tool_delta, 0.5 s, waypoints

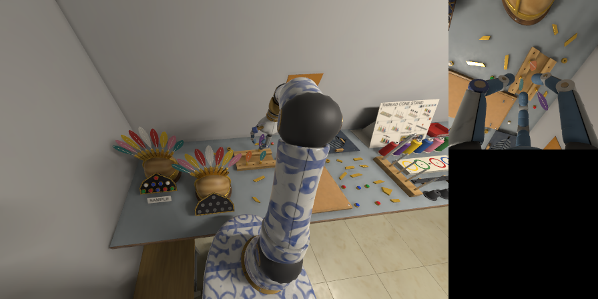R 172 514 503, -18 98 -1, -11 -1 99, 34, tips 0 -25 147, 21 13 147, -21 13 146. Base. Camera 1610, 0 74 67, 100 0 0

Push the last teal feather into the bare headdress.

R442544545500479500500t500500500i500500500m500500500 B500500500
